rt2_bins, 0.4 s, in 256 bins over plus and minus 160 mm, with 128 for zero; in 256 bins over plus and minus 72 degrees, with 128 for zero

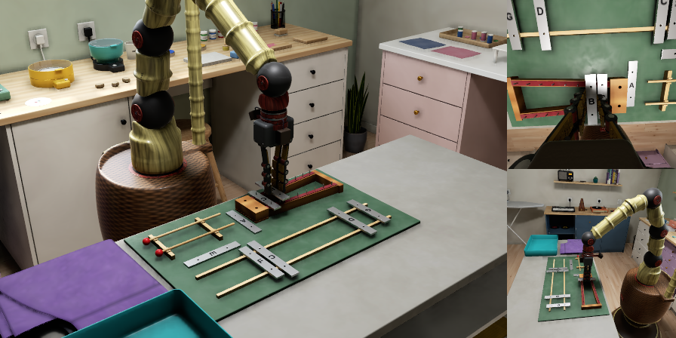R 524 72 74, 0 -1 -100, 0 -100 1, 21. Base. Camera 1610 -793 789, -72 54 -44, 60 80 -1

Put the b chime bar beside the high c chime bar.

0 127 130 125 129 128 129 229 128 128 128
